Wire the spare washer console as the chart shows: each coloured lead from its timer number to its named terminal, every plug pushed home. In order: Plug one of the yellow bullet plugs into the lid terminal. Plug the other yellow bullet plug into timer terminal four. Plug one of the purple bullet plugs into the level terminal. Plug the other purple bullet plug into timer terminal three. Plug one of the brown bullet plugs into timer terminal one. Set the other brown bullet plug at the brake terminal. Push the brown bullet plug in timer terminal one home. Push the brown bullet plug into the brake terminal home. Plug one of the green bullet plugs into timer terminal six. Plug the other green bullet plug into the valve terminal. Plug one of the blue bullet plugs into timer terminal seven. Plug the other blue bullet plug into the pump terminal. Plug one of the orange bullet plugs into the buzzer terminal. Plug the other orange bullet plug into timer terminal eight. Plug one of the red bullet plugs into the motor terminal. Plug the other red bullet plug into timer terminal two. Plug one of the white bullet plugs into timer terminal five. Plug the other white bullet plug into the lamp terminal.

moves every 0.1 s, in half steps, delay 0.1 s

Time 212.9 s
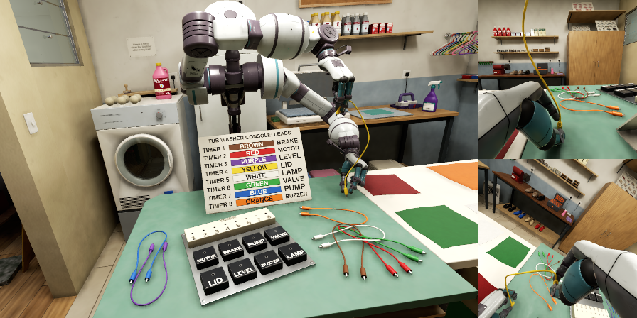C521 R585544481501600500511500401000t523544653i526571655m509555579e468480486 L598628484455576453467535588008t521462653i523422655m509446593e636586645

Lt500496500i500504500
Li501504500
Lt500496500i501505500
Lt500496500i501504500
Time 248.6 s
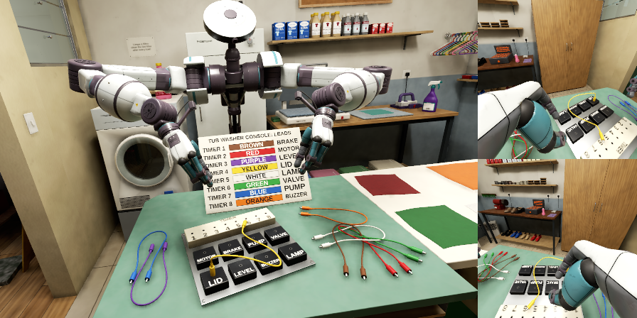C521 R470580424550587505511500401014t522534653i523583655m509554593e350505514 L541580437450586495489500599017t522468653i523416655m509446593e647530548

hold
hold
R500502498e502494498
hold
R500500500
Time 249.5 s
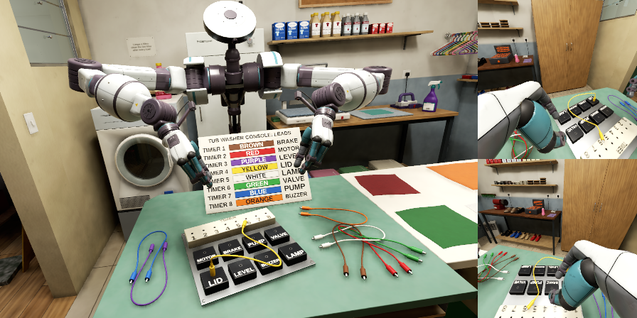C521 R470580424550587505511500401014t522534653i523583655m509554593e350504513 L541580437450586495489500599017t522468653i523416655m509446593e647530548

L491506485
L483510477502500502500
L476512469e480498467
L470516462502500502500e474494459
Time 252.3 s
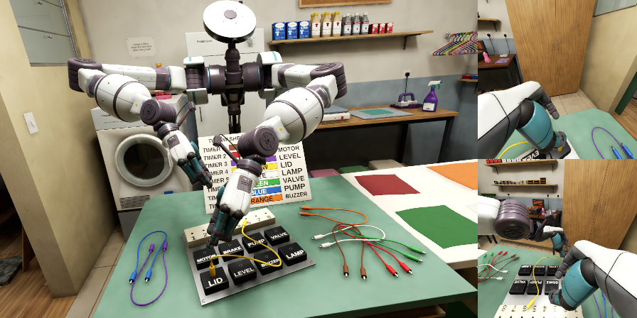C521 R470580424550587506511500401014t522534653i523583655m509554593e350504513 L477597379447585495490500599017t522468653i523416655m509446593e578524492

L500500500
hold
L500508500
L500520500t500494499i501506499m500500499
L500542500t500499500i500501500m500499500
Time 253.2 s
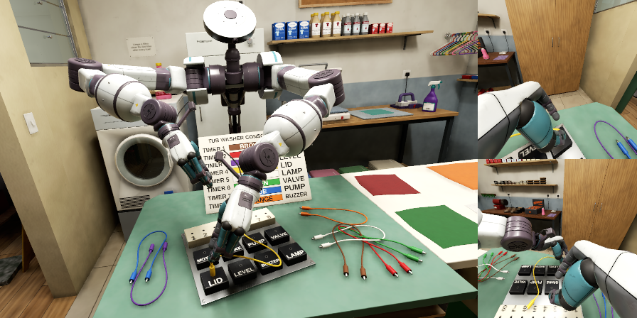C521 R470580424550587506511500401014t522534653i523583655m509554593e350504513 L477610379447585495490500600009t522463652i523421654m509445592e575531491

L500542502t500506501i499494501m500500502e490526501
L500524500e494516500
L500518500
L500512500i500498501
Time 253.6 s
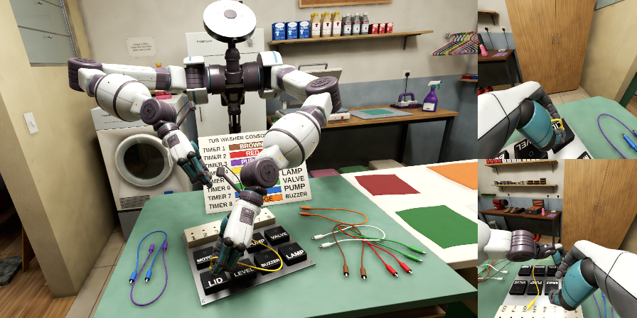C521 R470580424550587506511500401014t522534653i523583655m509554593e350504513 L477620379447585495490500600012t522464653i523419654m509446593e573537491

hold
hold
hold
hold
L496508504498500498500t500497500i500504500
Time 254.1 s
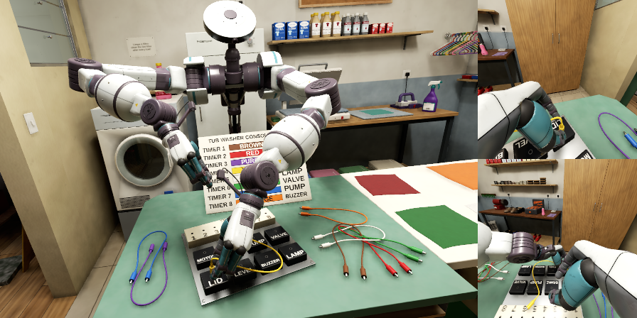C521 R470580424550587506511500401014t522534653i523583655m509554593e350504513 L477621379447585495490500599013t522465653i523418655m509446593e573537491

L492514508t500496500i500505500
L494512506t500496500i500505500
L498502502t500496500i501506500
Li501505500
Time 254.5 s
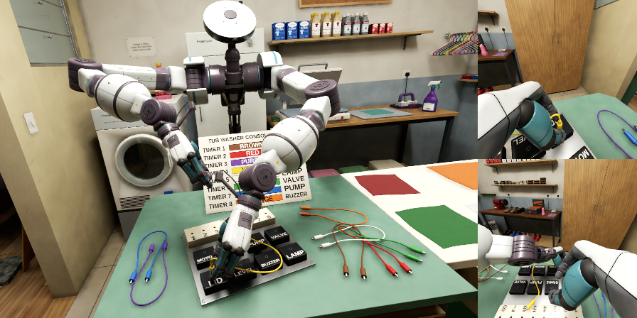C521 R470580424550587506511500401014t522534653i523583655m509554593e350504513 L476623380448585494490501599008t522462653i523422655m509446593e573539491

Lt500497500i501506500
Lt500497500i501505500
Lt499497500i500506500
Lt500498500i501505499
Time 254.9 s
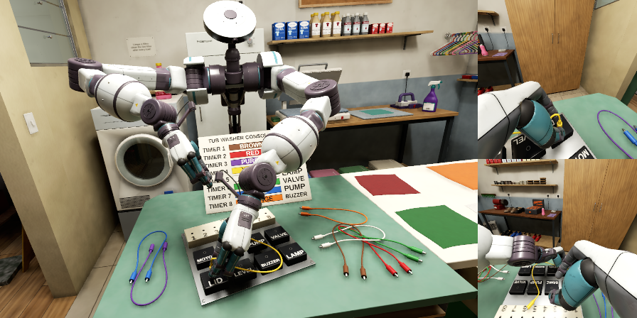C521 R470580424550587505511500401014t522534653i523583655m509554593e350504513 L476623380448585494490501599002t522459653i524428655m509446593e573539491

Lt501489497i502513496m500500497
Lt502481494i504521492m500501496
Lt502478493i504523491
Lm500500496
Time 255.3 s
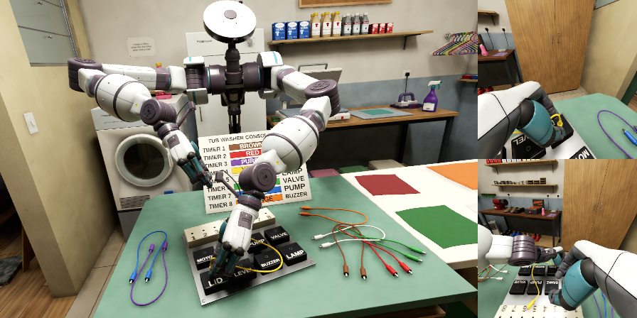C521 R470580424550587506511500401014t522534653i523583655m509554593e350504513 L476623380448585494490501599000t522457653i525430656m509446590e573539491

Lm500500496
Lm500500496
Lm500500496
hold
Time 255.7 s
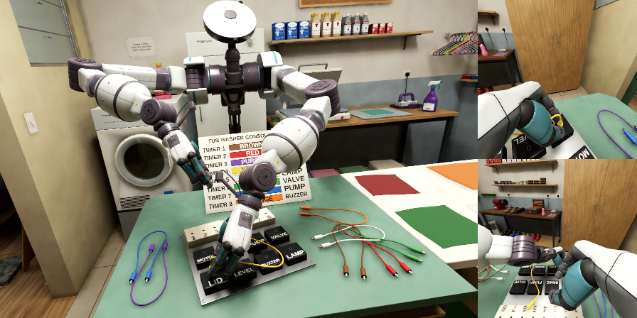C521 R470580424550587506511500401014t522534653i523583655m509554593e350504513 L476623380448585494490501599000t522457653i527431656m509446585e573539491

Lm500500496
hold
Lm500500498
Lt501487496i500515494m500500502
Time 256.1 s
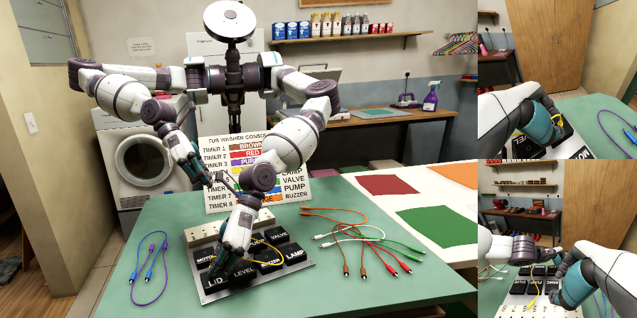C521 R470580424550587506511500401014t522534653i523583655m509554593e350504513 L476623380448585494490501599000t522457653i527431656m509446581e573539491

Lt500498499i499501498m500500508
Lt500505500i499492499
Lt500506500i498491499m500499508
Li498491500m499499508
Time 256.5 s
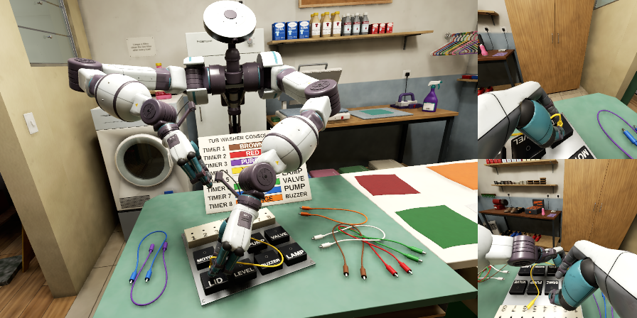C521 R470580424550587505511500401014t522534653i523583655m509554593e350504514 L475623380448585494490501599001t521458653i526428655m509446587e573539491

Li497497500m499499507
Lt501500500i499500500m499499505
hold
Lt500499500m500500501
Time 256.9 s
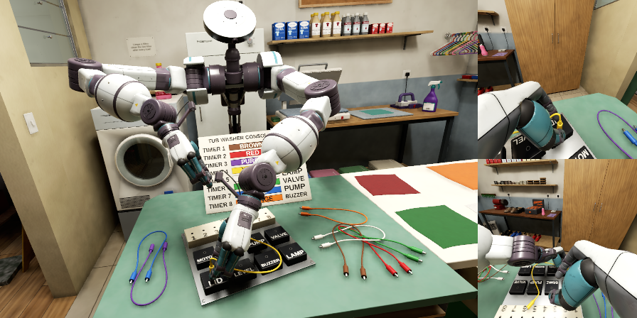C521 R470580424550587505511500401014t522534653i523583655m509554593e350504513 L475623380448585494490501599009t521463653i523421655m508445596e573539491

Lm501500500
L498502500m501500499
L496502500m500501498
Lm500501497
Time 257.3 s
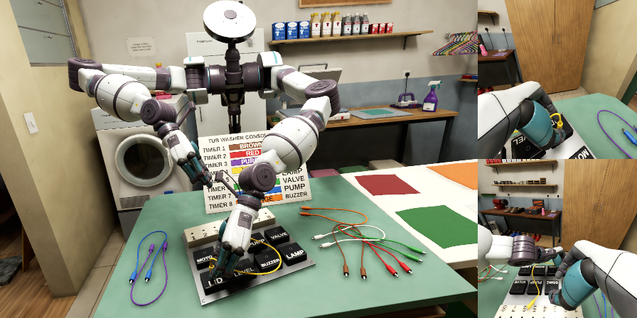C521 R470580424550587505511500401014t522534653i523583655m509554593e350504513 L475623380448585494490501599009t521462653i523421654m509445596e572539491

hold
Lm500500498
hold
Lt500499500
Lt500496500i500503500
Lt500496500
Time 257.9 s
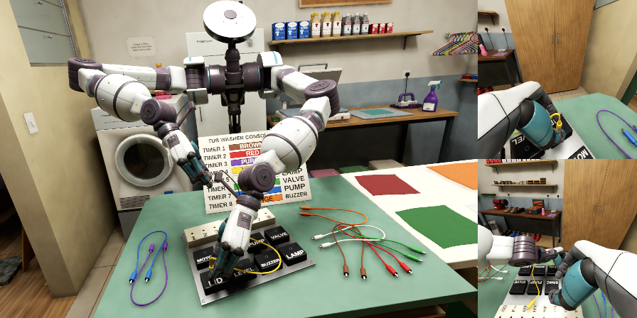C521 R470580424550587505511500401014t522534653i523583655m509554593e350504513 L475623380448585494490501599008t521462653i523421654m509446592e572539491

Lt500496500i500503500m500500501
Lt500501500i500504500
hold
Li501504500
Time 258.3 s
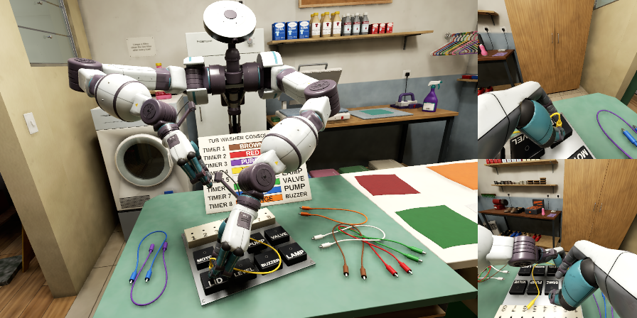C521 R470580424550587505511500401014t522534653i523583655m509554593e350504513 L475623380448585494490501599003t521459653i524425655m509446593e572539491

Li500504500
Li500504500
Lt500496499i500502499m500500499
L498500500t501488497i502510496m500500497
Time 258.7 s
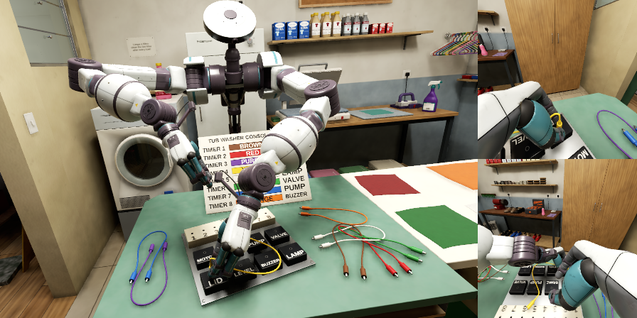C521 R470580424550587506511500401014t522534653i523583655m509554593e350504513 L475623380448585494490501599003t521460653i524429655m509446593e572539491

Lt502480494i503517493m500501496
Lt502479494i503519493m500500496
Lm500500496
Lm500500496
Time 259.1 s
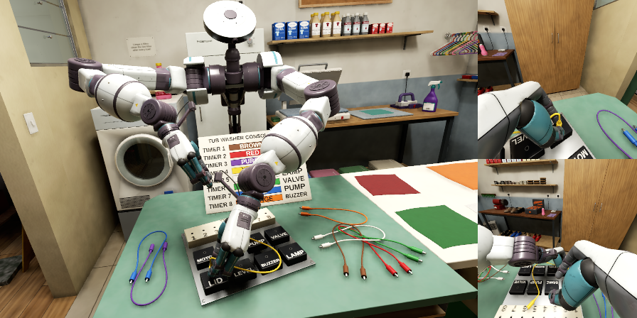C521 R470580424550587506511500401014t522534653i523583655m509554593e350504513 L475623380448585494490501599000t521457653i524430654m509446589e572539491

Li503519493m500500496
Lm500500496
hold
Lt503480493i504520492m500500496
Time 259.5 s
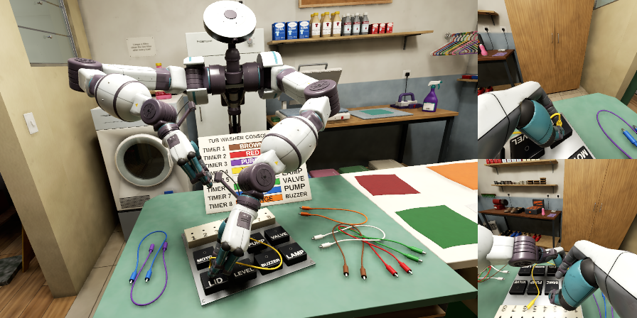C521 R470580424550587505511500401014t522534653i523583655m509554593e350504513 L475623380448585494490501599000t521457653i524430655m509445584e572539491

hold
hold
Lm500499498
hold
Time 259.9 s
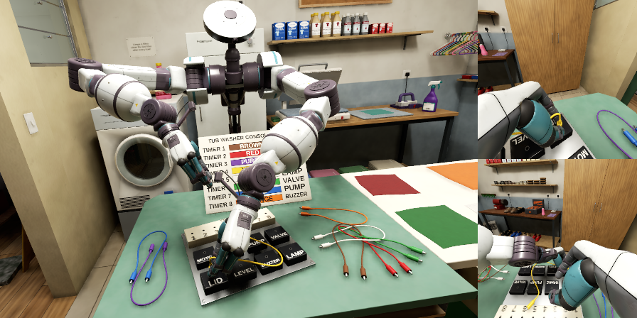C521 R470580424550587506511500401014t522534653i523583655m509554593e350504513 L475623380448585494490501599000t521457653i526430655m509445580e572539491

hold
hold
L498496500
L498494500
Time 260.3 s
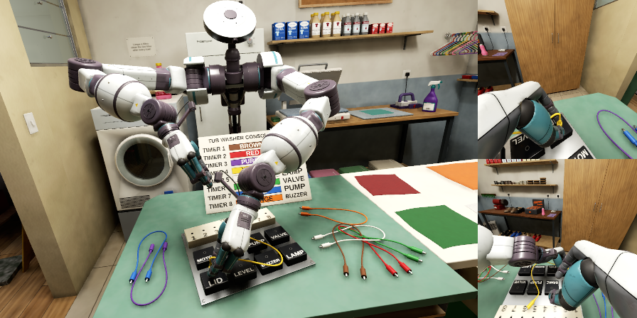C521 R470580424550587505511500401014t522534653i523583655m509554593e350504513 L475623380448585494490501599000t521457653i526430655m509444579e572539491

L498490498
L500488498
L500486500
L500484500
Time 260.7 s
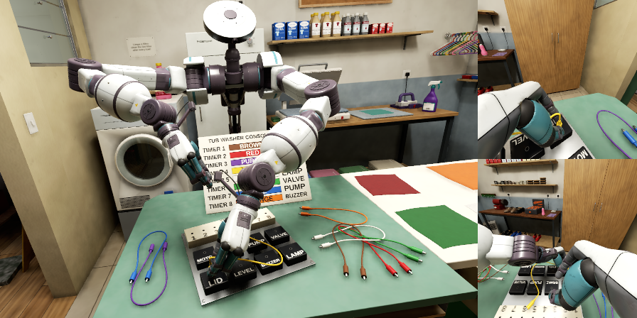C521 R470580424550587506511500401014t522534653i523583655m509554593e350504514 L475622380448585494490500599000t520456653i526430655m509444579e572539491

L500482500
L500482500
L502490500
L500492500e500488498
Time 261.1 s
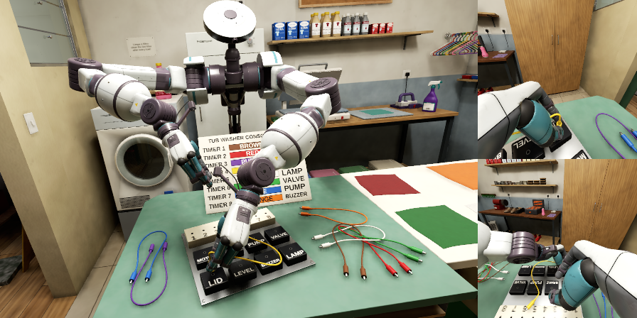C521 R470580424550587505511500401014t522534653i523583655m509554593e350504514 L475619380448585494490501599000t519456653i526430655m509444579e573537491

L500484498
L500482500
hold
hold
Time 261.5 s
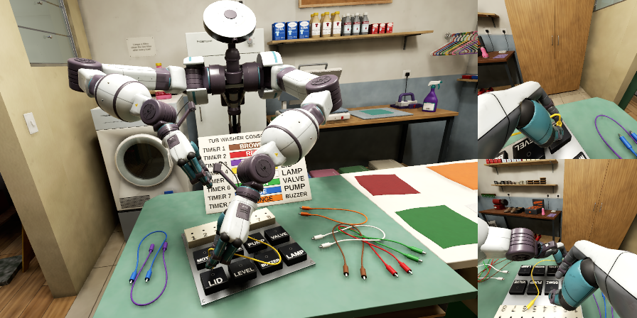C521 R470580424550587506511500401014t522534653i523583655m509554593e350504513 L475616380448585494490501599000t519456653i526430655m509444579e574534491

hold
hold
hold
Rt500499500i500501500 L500494502
Rt500498500i500502500 L500490504
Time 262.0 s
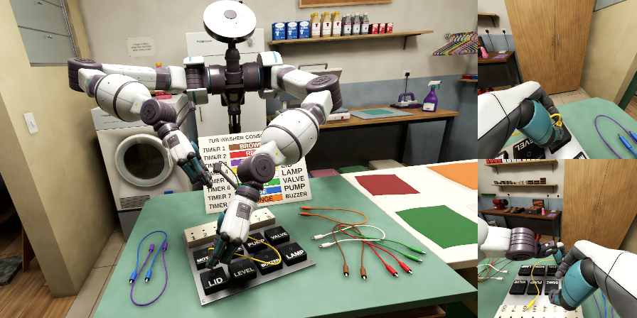C521 R470580424550587506511500401014t522534653i523583655m509554593e350504513 L475616380448585494490501599000t519456653i526430655m509444579e574534491

L502484506500500498500
L504478508
L505460512500498498500
L507444520502498496500e524456503
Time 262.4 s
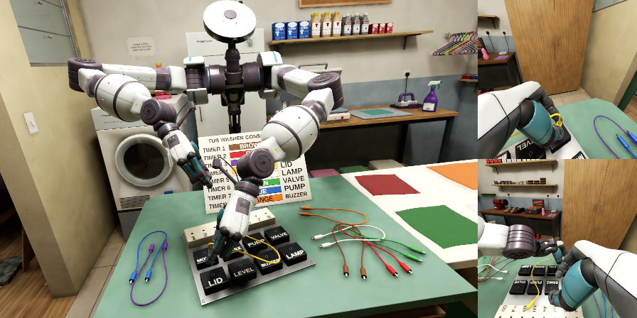C521 R470580424550587506511500401017t521532653i523585655m509554593e350504513 L475612382449586494490501599000t519456653i527430655m509444579e577531492

L511418527502500494500e530434506
L512398533500502492500e534422510
L514388537501502490500e533416514
L512384539503500490500e529416516
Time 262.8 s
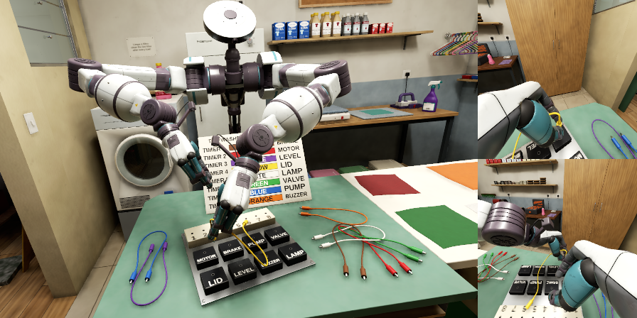C521 R470580424550587506511500401017t521532653i523585655m509554593e350504513 L478596387452588494489501599000t519456653i527430655m509444579e582520493

L512384537505500490500e525418517
L510384537505500490500e519418519
L510382535503500490500e515418521
L510380537503502488500e511420523
